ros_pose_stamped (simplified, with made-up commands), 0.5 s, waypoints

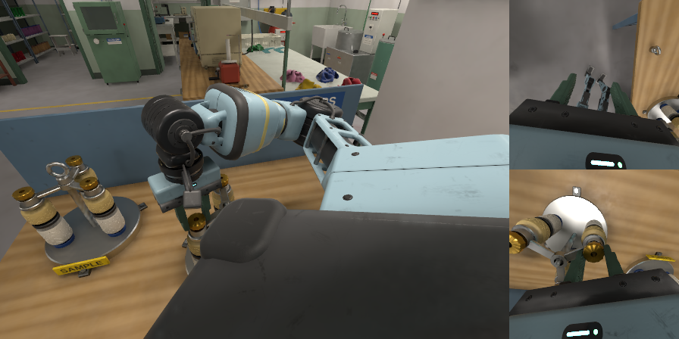R 353 -304 221, 0 0 -100, 50 87 0, 34. L 398 252 316, 0 1 -100, 31 -95 -1, 64. Base. Head -66 38. Camera 122 -80 579, 32 -72 -61, -91 -41 0
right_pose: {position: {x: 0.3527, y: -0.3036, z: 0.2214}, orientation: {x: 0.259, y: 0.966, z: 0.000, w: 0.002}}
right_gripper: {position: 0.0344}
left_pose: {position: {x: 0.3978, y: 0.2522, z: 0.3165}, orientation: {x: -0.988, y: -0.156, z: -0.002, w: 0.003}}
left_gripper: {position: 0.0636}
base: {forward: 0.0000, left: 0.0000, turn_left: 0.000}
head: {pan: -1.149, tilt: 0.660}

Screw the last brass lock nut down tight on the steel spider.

right_pose: {position: {x: 0.3536, y: -0.3017, z: 0.2212}, orientation: {x: 0.701, y: 0.714, z: 0.004, w: 0.000}}
right_gripper: {position: 0.0000}
left_pose: {position: {x: 0.3980, y: 0.2528, z: 0.3163}, orientation: {x: -0.988, y: -0.156, z: -0.001, w: 0.003}}
base: {forward: 0.0000, left: 0.0002, turn_left: 0.000}
